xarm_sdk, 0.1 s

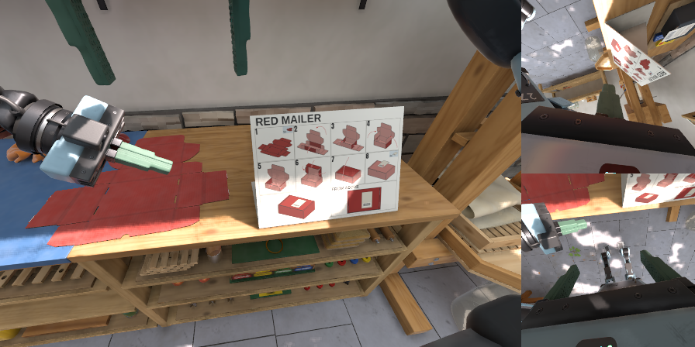R 432 3 432, 0 0 -100, 0 -100 0, 110. L 498 68 274, -6 -83 -56, 82 -36 45, 0. Base. Head -15 41. Camera 217 -22 472, 73 -19 -65, -25 -97 0
right.set_servo_cartesian([432.3, 3.4, 431.6, 180.0, 0.0, 0.0])
right.set_gripper_position(850)
left.set_servo_cartesian([497.9, 68.2, 274.3, 141.0, 44.3, 36.5])
left.set_gripper_position(0)
base.move(0.0, 0.0, 0.0)
head.move(-14.7, 40.6)

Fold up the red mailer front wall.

right.set_servo_cartesian([432.3, 3.4, 431.7, 180.0, 0.0, 0.0])
left.set_servo_cartesian([496.0, 102.1, 234.1, 147.5, 26.0, 26.2])
left.set_gripper_position(1)
head.move(-14.6, 40.5)
